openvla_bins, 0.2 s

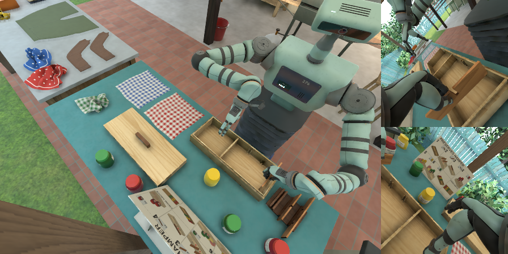R 173 2 815, -7 55 83, -68 59 -44, 81, tips 13 -10 103, 18 89 104, 3 90 105. L 340 216 767, -6 55 83, 68 63 -37, 0, tips 13 -32 104, 18 -44 105, 4 -45 105. Base. Camera 1646, 7 -55 -83

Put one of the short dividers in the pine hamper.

128 128 128 128 128 128 255 128 128 128 128 128 128 128 128 128 108 107 140 128 126 125 0 128 128 128 128 128 128 128 128 128 128 128 128
